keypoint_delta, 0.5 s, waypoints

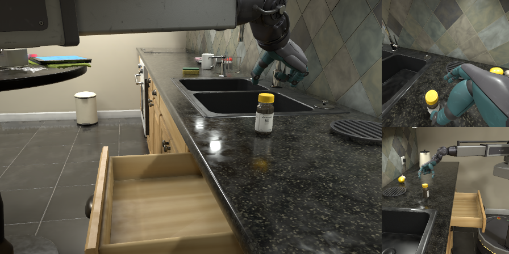R 202 118 768, -14 82 56, 97 2 22, 80, tips 15 0 122, 24 95 121, 6 96 123, -9 32 78, -18 32 71. Camera 1165, 1 30 95, 100 -2 0

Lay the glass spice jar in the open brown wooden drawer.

R508510506491494502497490515t500499500i500501500m500501500r500500500l501500500
